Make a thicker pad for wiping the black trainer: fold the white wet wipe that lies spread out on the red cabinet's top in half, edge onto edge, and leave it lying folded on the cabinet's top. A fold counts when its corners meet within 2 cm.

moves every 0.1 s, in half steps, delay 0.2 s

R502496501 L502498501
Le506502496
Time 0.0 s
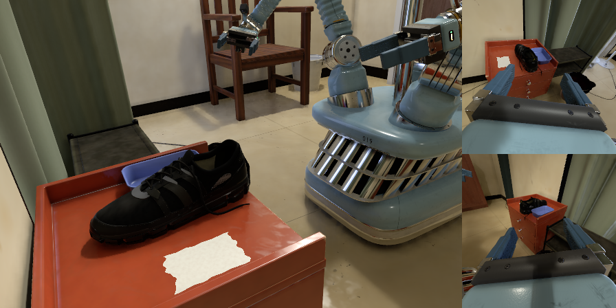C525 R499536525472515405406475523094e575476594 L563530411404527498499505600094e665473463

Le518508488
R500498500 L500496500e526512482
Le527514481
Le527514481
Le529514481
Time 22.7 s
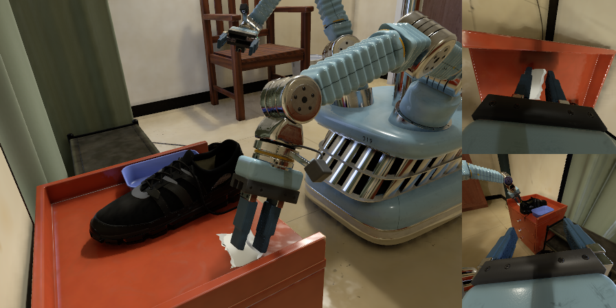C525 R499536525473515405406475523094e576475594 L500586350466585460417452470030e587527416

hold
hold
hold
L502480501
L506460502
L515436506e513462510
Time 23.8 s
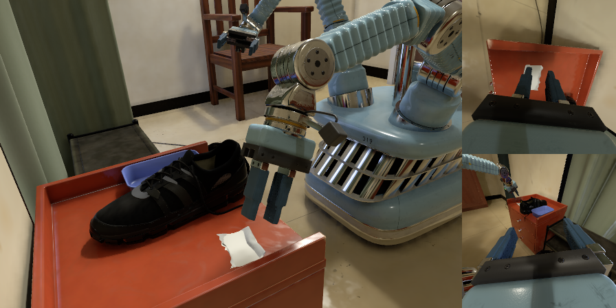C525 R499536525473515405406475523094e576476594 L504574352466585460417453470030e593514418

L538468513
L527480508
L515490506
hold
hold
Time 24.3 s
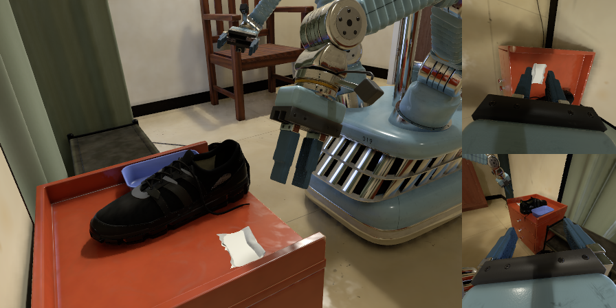C525 R499536525473515405406475523094e576476594 L517563356466585460417453470030e605501420

hold
hold
hold
hold
hold
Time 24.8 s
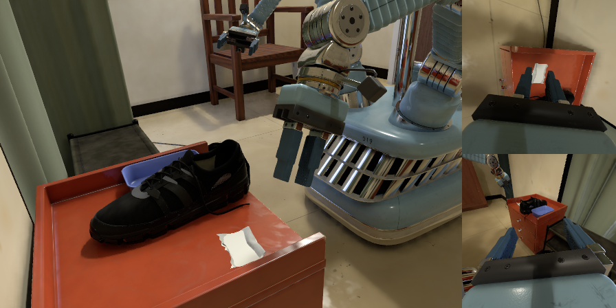C525 R499536525473515405406475523094e576476594 L517562356467585460417453470030e605501420

hold
hold
hold
hold
hold
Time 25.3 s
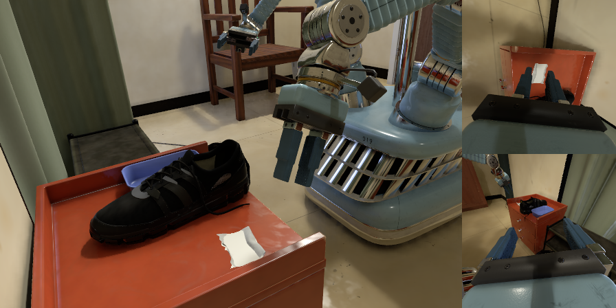C525 R499536525473515405406475523094e576476594 L517562357467585460417453469030e605501420

done
